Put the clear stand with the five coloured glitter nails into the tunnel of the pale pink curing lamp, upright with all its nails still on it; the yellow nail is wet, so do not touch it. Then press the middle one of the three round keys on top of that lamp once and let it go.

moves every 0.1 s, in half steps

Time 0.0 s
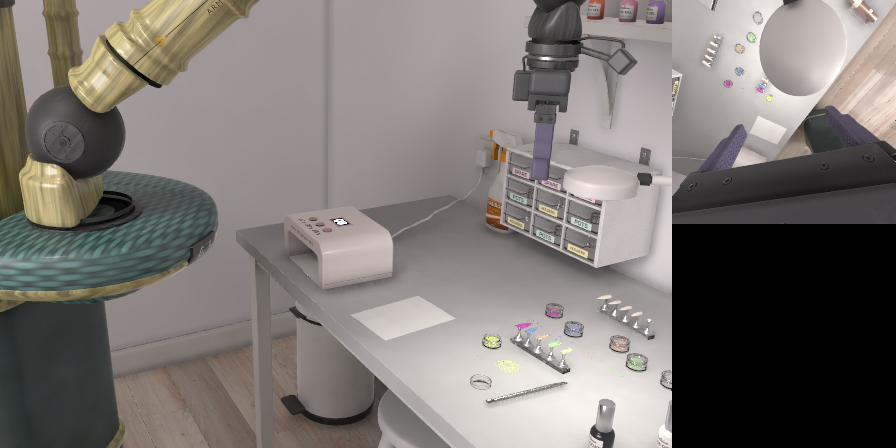C520 R570564474500600499469500405110e495485466

R500500500500500500460
R498508510499502498460
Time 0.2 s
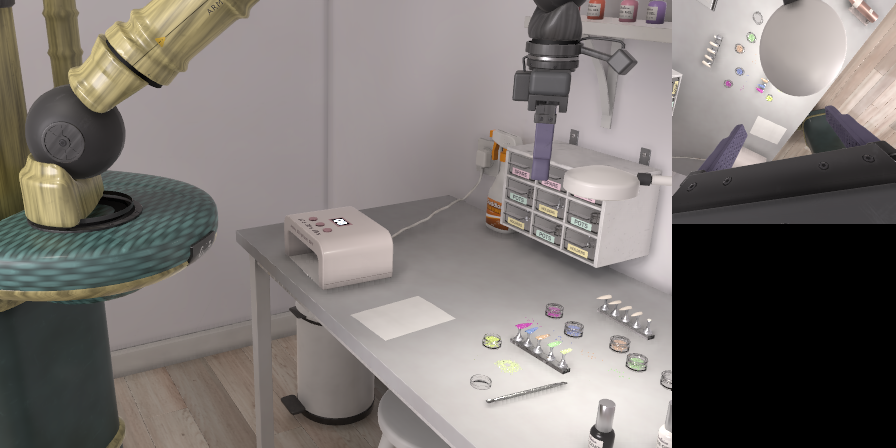C520 R570564474500600499469500405100e495485466

R497520523497504497460
R495536539495508493460
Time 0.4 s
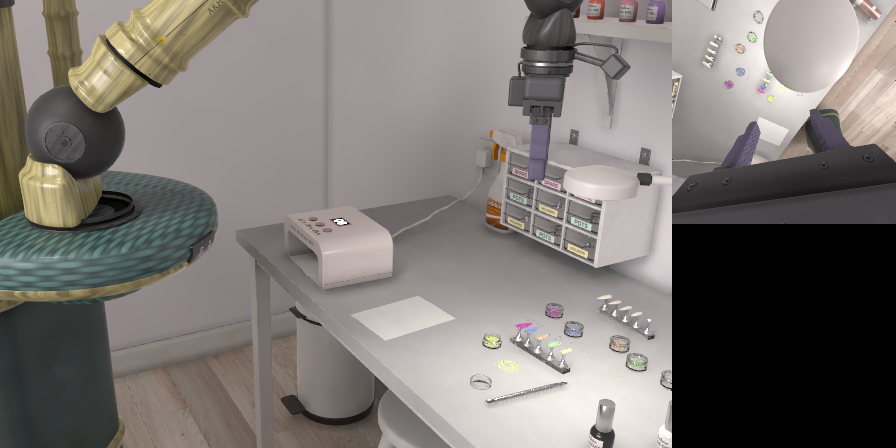C520 R570566476501600499467499405071e494485468

R492552553491514489460
R490562560488520486476
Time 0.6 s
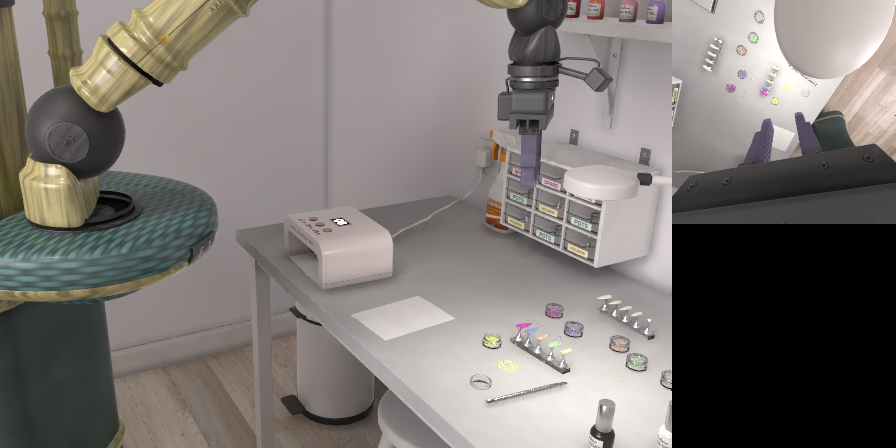C520 R569573483506600494461497408027e494485473

R491566562486524482500
R491566558484524478500
